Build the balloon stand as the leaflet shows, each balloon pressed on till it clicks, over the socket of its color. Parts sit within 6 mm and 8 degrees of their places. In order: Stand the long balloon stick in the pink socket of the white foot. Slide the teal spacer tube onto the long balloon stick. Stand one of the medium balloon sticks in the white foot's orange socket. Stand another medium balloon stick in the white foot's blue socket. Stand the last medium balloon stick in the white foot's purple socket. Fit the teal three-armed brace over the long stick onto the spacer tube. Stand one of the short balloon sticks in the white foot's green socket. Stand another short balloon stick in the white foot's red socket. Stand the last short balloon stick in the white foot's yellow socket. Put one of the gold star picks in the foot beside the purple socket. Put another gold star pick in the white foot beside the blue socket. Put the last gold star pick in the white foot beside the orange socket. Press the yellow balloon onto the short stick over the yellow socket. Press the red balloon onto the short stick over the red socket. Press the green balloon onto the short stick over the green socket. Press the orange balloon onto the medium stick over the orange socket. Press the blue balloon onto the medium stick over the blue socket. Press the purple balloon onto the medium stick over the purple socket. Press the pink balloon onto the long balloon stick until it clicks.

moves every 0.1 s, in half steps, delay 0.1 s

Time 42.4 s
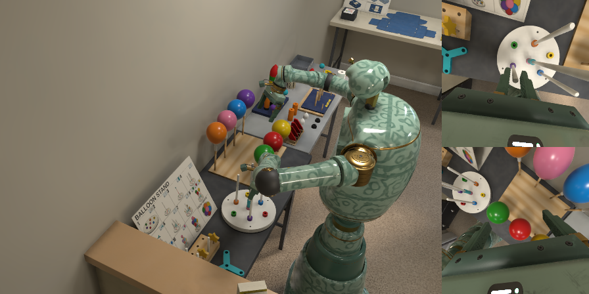C539 R562794678467593487462500593109e642768714 L544833582476596513547500589022e547747511

L503494499
L507474497
L512454493
L513450491
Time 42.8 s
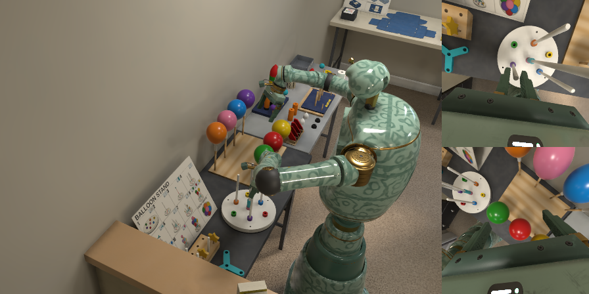C539 R562794678467593487462500593109e642768714 L545829582476596513547500589022e548746511

L510456488
L503470473501500503500
L496486455501500506510e516488453
L489506431505502508500
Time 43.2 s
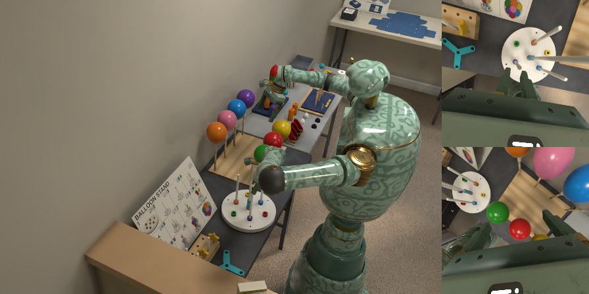C539 R562795679467593486462500593109e642768714 L546821577474596513547500589022e549740505

L484522414505502510516
L483538404506500513500
L487550402508500514507e573550392
L488558403508502514500e583548399
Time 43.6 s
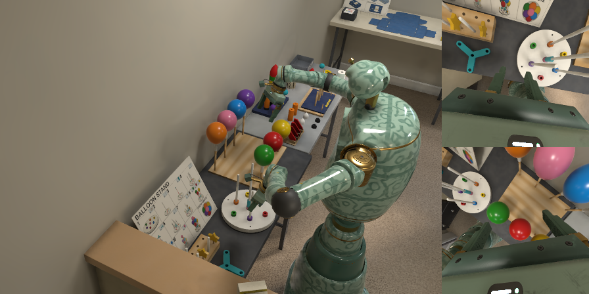C539 R562794678467593486462500593109e642768714 L542828558466592518547500588047e558744485

L489562405508502514500e584538416
L491564406508502514500e577524435
L494564409508502517500e569518451
L495566411508500517500e557514463
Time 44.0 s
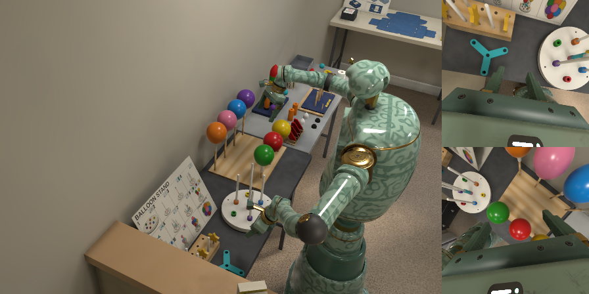C539 R562794678467593486462500593109e642768714 L540842537457587524549500587047e576753467

L495568414508500517500
L496568421508502517500
L496566429508504514500
L497552446507502512500
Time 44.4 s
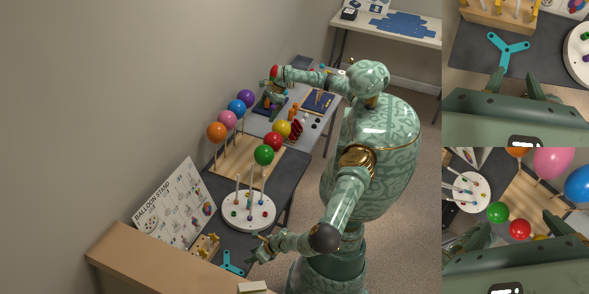C539 R562794678467593486462500593109e642768714 L539857518447579530549500587047e586756461

L498534466505502508500
L498516485
L498504496501500503500
hold
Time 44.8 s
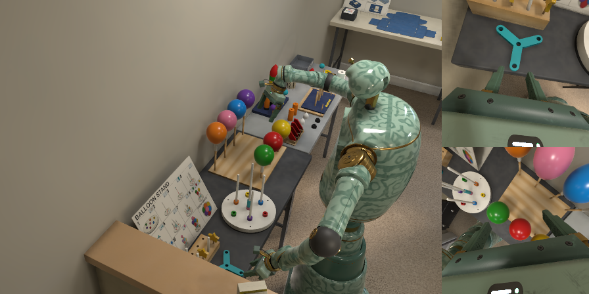C539 R562794678467593487462500593109e642768714 L538864511444576533550500587047e587760461

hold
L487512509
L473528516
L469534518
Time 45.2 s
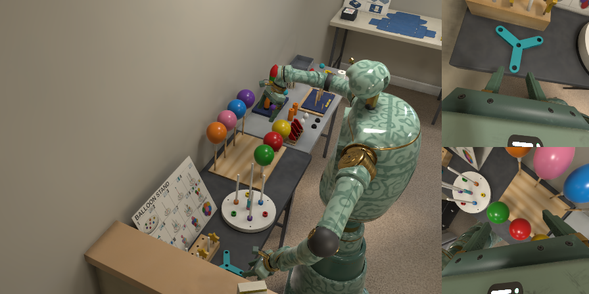C539 R562794678467593487462500593109e642768714 L536866512443575533550500587047e586761462

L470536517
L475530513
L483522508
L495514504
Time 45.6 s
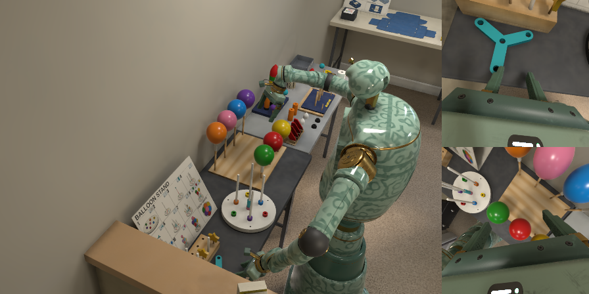C539 R562794678467593487462500593109e642768714 L530872516443575533550501587047e581768468

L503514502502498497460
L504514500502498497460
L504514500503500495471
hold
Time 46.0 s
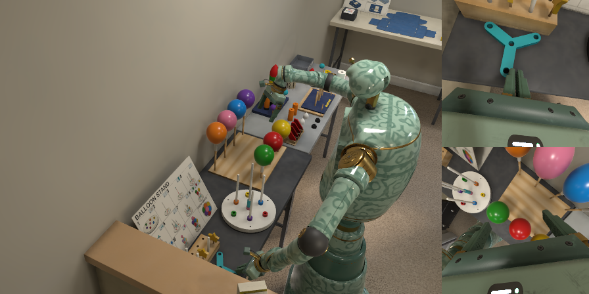C539 R563794679467593486462500593109e642768714 L529872516441574532549502587004e580769468

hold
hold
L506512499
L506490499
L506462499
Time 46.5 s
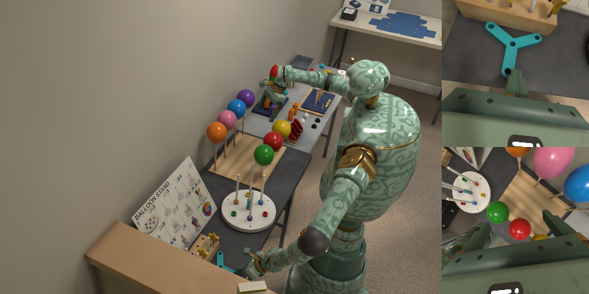C539 R562795679467593486462500593109e642768714 L529872516442574533549501587000e580769468

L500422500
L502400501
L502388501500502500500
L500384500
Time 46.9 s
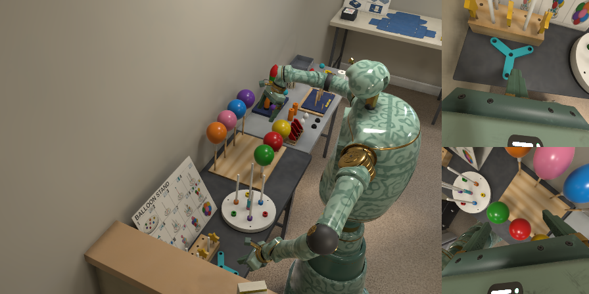C539 R562794678467593487462500593109e642768714 L529855516443575533550500587000e585759462

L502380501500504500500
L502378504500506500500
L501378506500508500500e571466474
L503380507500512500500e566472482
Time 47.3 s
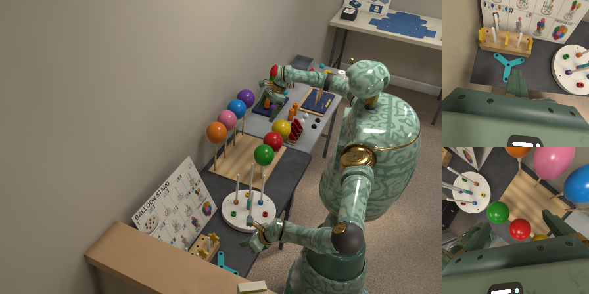C539 R562794678467593487462500593109e642768714 L530828516444575534552501585000e599747454

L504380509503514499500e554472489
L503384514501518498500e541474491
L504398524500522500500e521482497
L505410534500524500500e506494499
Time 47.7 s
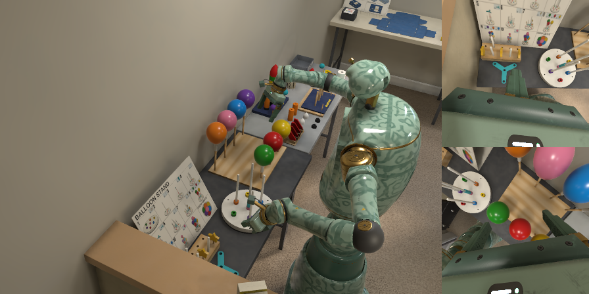C539 R562794678467593487462500593109e642768714 L531803519448575541562500578000e611741451

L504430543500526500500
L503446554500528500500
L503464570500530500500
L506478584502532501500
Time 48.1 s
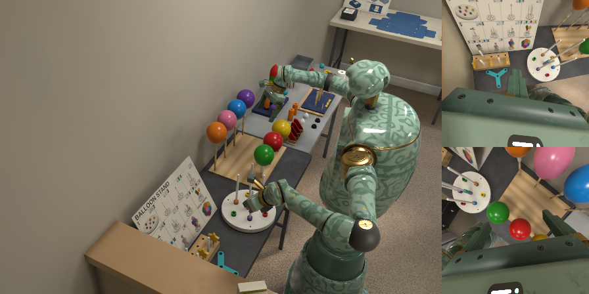C539 R562794678467593487462500593109e642768714 L532788529458576550577501564000e608741452

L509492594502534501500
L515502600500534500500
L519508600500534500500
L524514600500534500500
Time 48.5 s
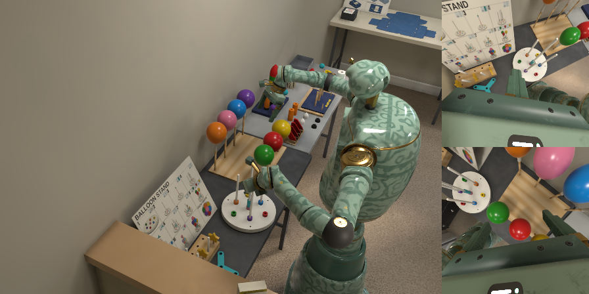C539 R562794678467593487462500593109e642768714 L534787551472576559591501542000e592744457

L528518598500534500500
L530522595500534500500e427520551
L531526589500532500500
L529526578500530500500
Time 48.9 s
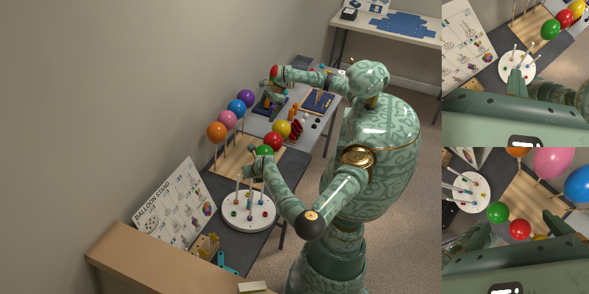C539 R562794678467593487462500593109e642768714 L539791570486576564598501520000e574750468

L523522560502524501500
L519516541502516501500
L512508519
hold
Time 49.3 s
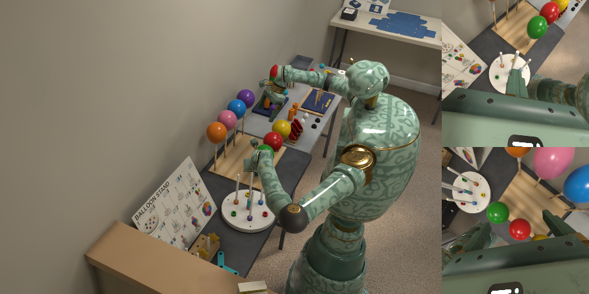C539 R562794678467593487462500593109e642768714 L545797584498576565600501501000e564754478

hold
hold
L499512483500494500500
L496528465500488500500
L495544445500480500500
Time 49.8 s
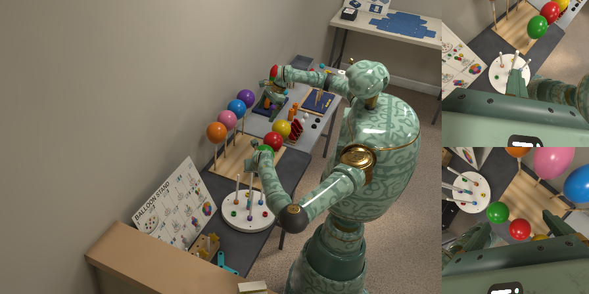C539 R562795679467593486462500593109e642768714 L545798583497576565600501503000e565754477

L493556429500474500510
L493562425500470500508
L493564422500468500514
L492564419500470500500
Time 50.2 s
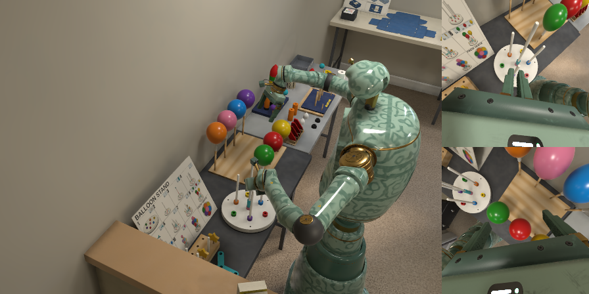C539 R562794678467593486462500593109e642768714 L543808571487576564598501519008e576755467

L492566419500470500523
L492566419500468500500
L492564419500468500512
L489564420500470500500
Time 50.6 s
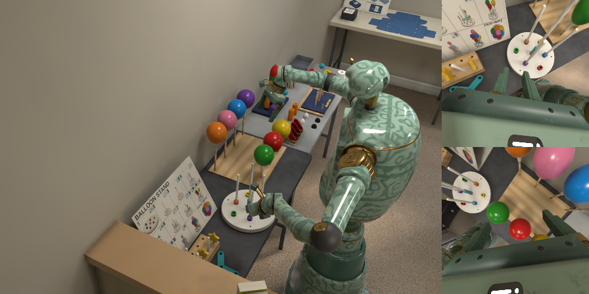C539 R562794678467593486462500593109e642768714 L541823553472575560591500542029e587754460

L489566420499470502507
L489568420497468501500
L488568421498468499500
L487568423500468500500
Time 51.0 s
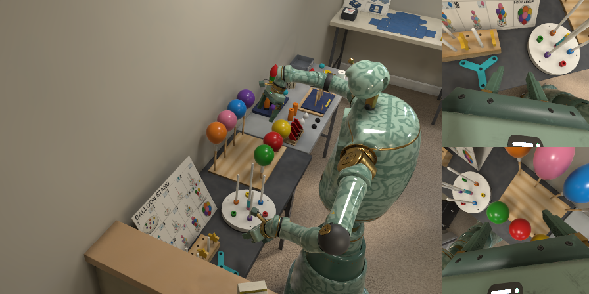C539 R562794678467593486462500593109e642768714 L539840533457575550576500565048e591753457

L485568427499468502500
L481568433499470502500
L480564442500472500500
L482552458500476500500
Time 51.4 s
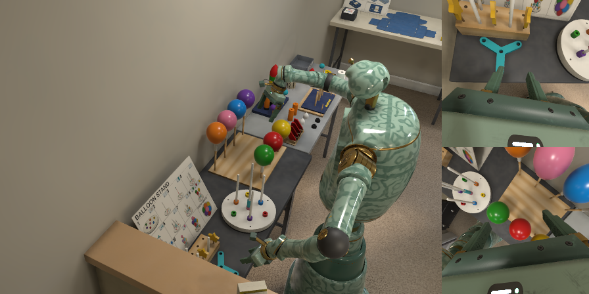C539 R562794678467593487462500593109e642768714 L536853519448576540561500579048e591758458

L486536474499484502500
L491518487499492502500
hold
hold
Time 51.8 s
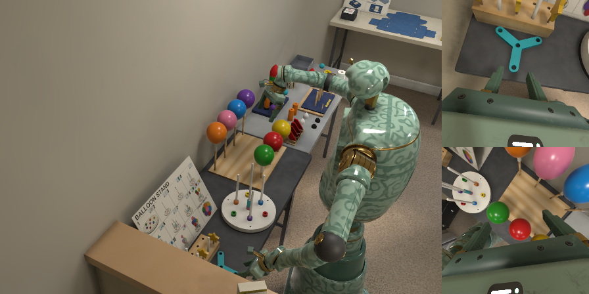C539 R562794678467593487462500593109e642768714 L532864510442575532548500588048e591764460

hold
L490514505
L478528512
L471534515
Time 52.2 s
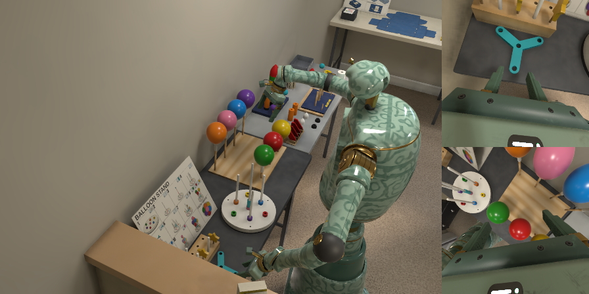C539 R562794678467593487462500593109e642768714 L530866511442575531548500588048e590766461

L471536515e478534527
L478530512
L485520509
L492510505
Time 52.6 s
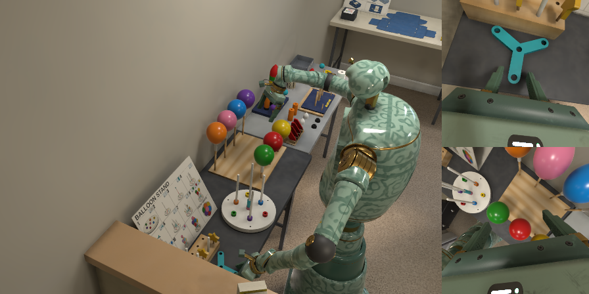C539 R562794678467593487462500593109e642768714 L524874514442575532548500588048e587773466

L497502501500500500460
L501498498500500500460
L501498498500500500470
hold
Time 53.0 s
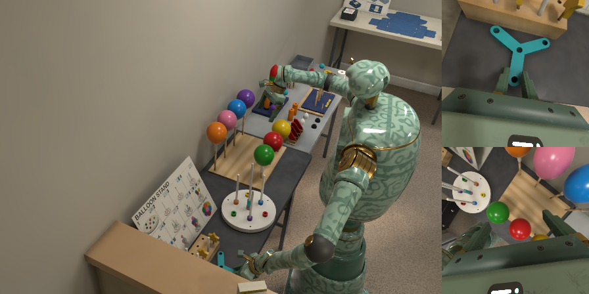C539 R562794678467593487462500593109e642768714 L524874515442575532548500588024e586775467

L500496500
L502480501
L503462502
L516466508500506500500
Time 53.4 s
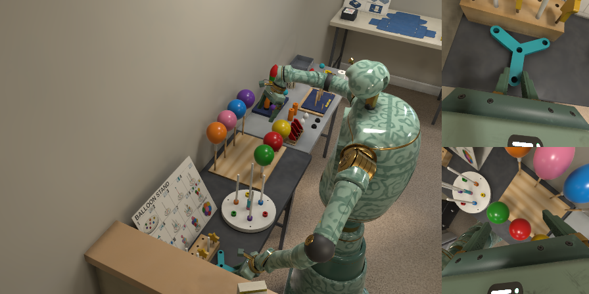C539 R562794678467593487462500593109e642768714 L524871515442575531548500588024e586773466

L530476519502514501500
L548482533502524501500
L562482544500532500500
L563472554500536500500
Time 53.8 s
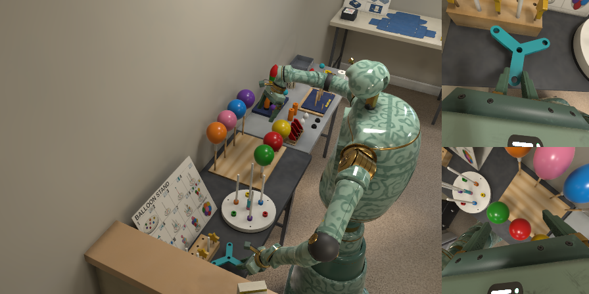C539 R562794678467593487462500593109e642768714 L532866520447575539560500580024e588768463

L560460562500540500500
L552448564501540498500
L544436566501538498500
L531428563500536500500
